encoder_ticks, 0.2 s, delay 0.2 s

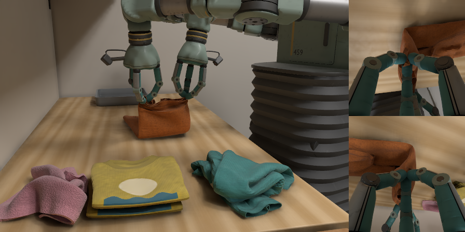R joints 101 37 -98 126 114 -99 58, 439 -129 122, 22 3 -98, 44 89 13, 0, tips 0 -9 143, 7 5 143, -4 0 141. L joints 97 -14 -101 39 -97 101 -51, 563 -137 121, -9 -15 -98, 32 -94 11, 3, tips 0 10 144, 8 -4 144, -8 -4 143. Torso joints 259. Base. Camera 866 683 289, -42 -87 -24, -90 43 0
3199,2465,937,3483,3344,924,2703,0,0,-9,143,7,5,143,-4,0,141,3155,1891,895,2494,944,3194,1464,3,0,10,144,8,-4,144,-8,-4,143,259,0,0,2048

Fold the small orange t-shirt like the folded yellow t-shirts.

3186,2422,943,3462,3332,921,2728,26,0,14,127,-22,-12,117,21,-12,119,3154,1937,896,2546,942,3182,1473,0,0,2,140,-4,2,136,5,3,136,263,-5,-20,2048
